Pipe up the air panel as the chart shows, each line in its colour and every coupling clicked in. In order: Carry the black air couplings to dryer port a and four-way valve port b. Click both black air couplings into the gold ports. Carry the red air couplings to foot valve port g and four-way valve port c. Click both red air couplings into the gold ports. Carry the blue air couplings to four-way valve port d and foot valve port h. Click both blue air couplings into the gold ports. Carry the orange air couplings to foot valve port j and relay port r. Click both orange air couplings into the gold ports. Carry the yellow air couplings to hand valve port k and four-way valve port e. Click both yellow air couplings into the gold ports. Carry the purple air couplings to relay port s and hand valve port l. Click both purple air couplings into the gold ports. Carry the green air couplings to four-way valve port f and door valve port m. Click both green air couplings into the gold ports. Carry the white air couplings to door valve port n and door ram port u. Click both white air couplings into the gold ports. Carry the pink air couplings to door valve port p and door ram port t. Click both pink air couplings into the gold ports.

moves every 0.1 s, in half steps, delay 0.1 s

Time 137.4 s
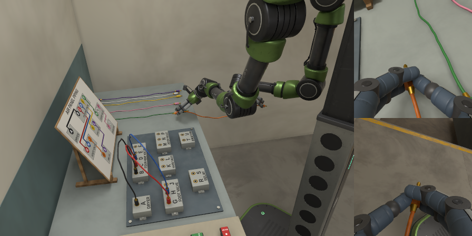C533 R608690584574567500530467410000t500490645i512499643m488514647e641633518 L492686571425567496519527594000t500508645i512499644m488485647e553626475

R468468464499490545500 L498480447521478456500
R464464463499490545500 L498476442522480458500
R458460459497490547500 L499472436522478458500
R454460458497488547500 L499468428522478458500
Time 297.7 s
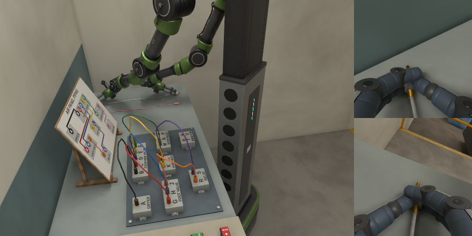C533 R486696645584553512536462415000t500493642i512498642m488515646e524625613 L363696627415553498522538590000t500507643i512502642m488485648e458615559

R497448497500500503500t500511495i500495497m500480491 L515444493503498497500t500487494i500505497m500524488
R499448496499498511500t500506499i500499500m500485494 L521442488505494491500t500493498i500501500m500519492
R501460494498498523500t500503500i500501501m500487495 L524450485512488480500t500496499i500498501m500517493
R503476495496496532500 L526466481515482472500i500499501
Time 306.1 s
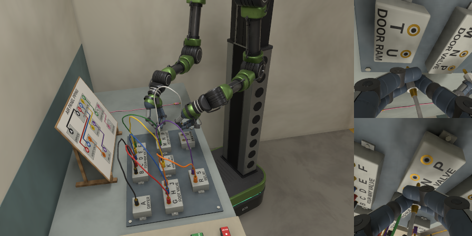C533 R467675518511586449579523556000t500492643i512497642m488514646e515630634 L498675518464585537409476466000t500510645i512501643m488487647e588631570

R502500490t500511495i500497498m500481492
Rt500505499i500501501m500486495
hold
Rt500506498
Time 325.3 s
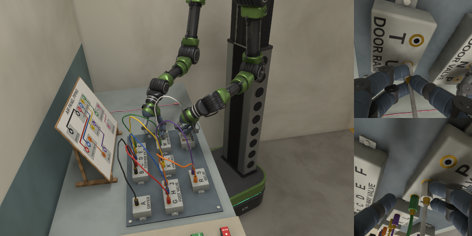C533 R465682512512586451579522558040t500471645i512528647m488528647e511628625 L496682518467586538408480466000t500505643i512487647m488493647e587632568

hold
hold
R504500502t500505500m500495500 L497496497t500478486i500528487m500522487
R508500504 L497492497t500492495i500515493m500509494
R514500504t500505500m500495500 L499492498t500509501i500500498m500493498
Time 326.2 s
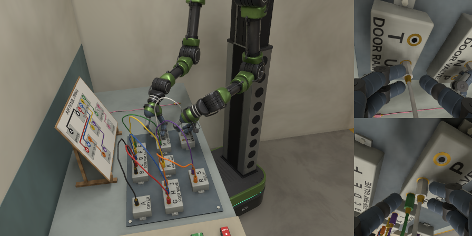C533 R467682513512586450579523558031t500477645i512528647m488524647e512628627 L497680517466586538408479466020t500519645i512482646m488482646e587631568

R489468559503500500500i500495500m500496500 L522454445496504501500
R487476563512502498500t500499501i500499500 L501444429485512504500t500499500m500502500
R488488560522502498500t500517493i500485496m500486496 L479440419475520511500
R488502554530504498500t500499500i500498500m500500501 L460432421467526517500
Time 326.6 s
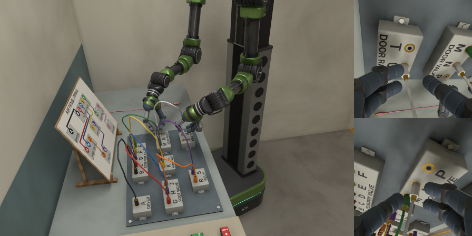C533 R465678520512587452579522558023t500480645i512522646m488519646e514630633 L499675510466587536408477468024t500521645i512481646m488480646e584632566

R488510551534504500500i500500501m500502501 L451428429464528522500
R491514549536506499500t500490504 L450424443465526527500
R493514550536506499500i500502501 L453420456465526530500
R494514549534508500500 L456414469467524533500
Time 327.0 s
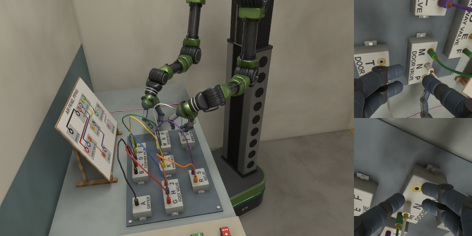C533 R463679529511594469581510558021t500481645i512519646m488518647e514630633 L491662496460588524408461489022t500520645i512481646m488481646e577633557

R494514549534508500500 L458410478467522535500
R496512548534508500500 L460404484468520537500
R496512548534508500500 L464398488468518540500
R496510548534508500500 L465390490468516540500
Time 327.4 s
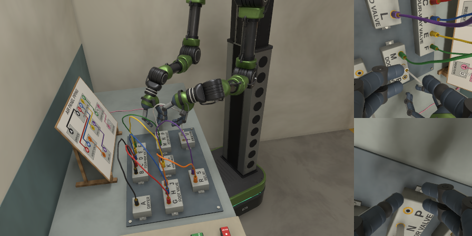C533 R462682537510599486583499556022t500480646i512519646m488519647e513629631 L484648492446583514417445509022t500520645i512481646m488481646e575633553

R495510551534510500500 L466382494467514538500
R497510552535510502500 L466374494467512538500
R498508554537510500500 L466366497465512537500
R500506552536510499500 L466358494466510534500
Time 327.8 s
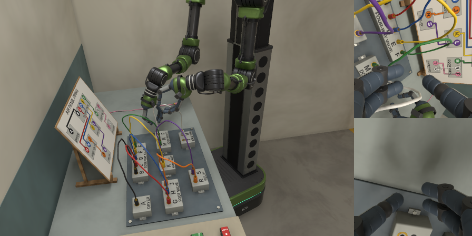C533 R461684546510599505586489550022t500480646i512519646m488519647e512629628 L478629490430572505432432526022t500520645i512481646m488481646e573633551

R498504551533508499500 L466358494465508530500
R499504545528508500500 L469372494470504523500
R500502537523506499500 L475394495476502518500
R501500526516504500500 L485430497483502511500
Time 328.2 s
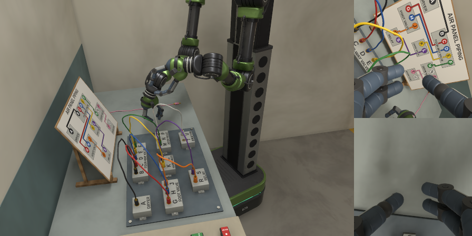C533 R461685554511597522588480543022t500480646i512519646m488519647e511628626 L472607489420560496444428541022t500520645i512481646m488481646e569632545

L493462501
hold
hold
hold
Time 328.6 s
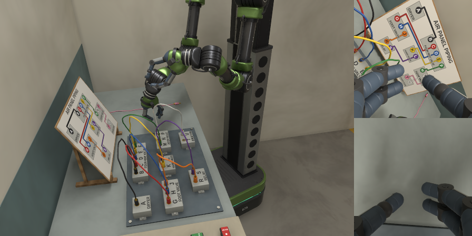C533 R461685556511596527589478541022t500480646i512519646m488519647e511627625 L471601488418557493447429546022t500520645i512481646m488481646e566632542

L501498502
B500501498
B501505492
B502511482
B503518472
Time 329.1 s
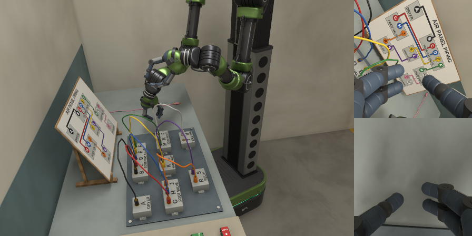C533 R460685557512596526589478540022t500480646i512519646m488519647e511627625 L469601489418557494448429547022t500520645i512481646m488481646e566632541

B505524463
B507529455
B508534446
B509538439
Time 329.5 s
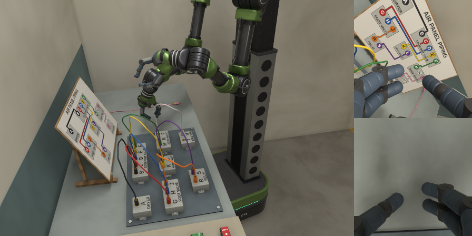C533 R457685559515596525593478529022t500480646i512519646m488519647e515627621 L458601490418557504453429552022t500520645i512481646m488481646e561632532

B510542432
B511545427
B512548422
B513550419
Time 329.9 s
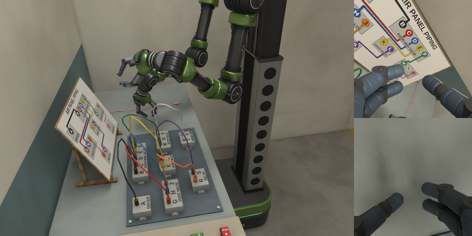C533 R452685564519596521597478510022t500480646i512519646m488519647e521627614 L439601497420557520465429561022t500520645i512481646m488481646e549632518

B513552417
B513553416
B514553415
B514552416
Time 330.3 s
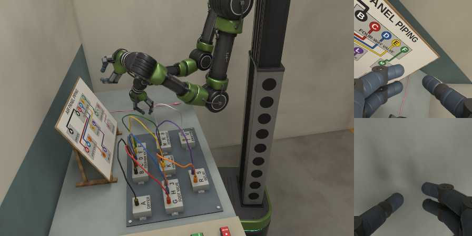C533 R448685571524596516597478486022t500480646i512519646m488519647e526627604 L419601509427557539480429567022t500520645i512481646m488481646e531632504

B513551418
B512548421
B511546426
B510543432
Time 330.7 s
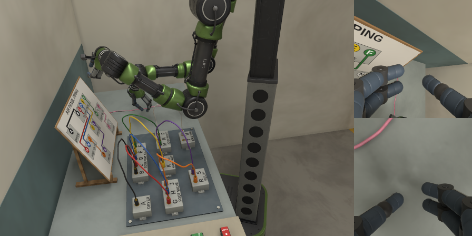C533 R445685580527596510591478464022t500480646i512519646m488519647e529627593 L403601526439557555496429570022t500520645i512481646m488481646e510632494

B509539438
B509534444
B507529452
B505524461
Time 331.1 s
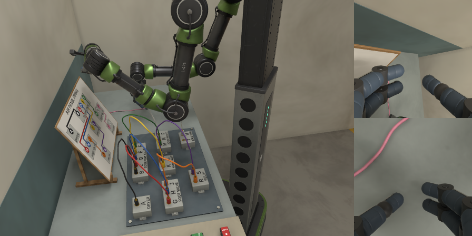C533 R444685586529596505583478449022t500480646i512519646m488519647e530627584 L393601540449557565509429570022t500520645i512481646m488481646e492632490

B503519471
B503513480
B501506489
hold
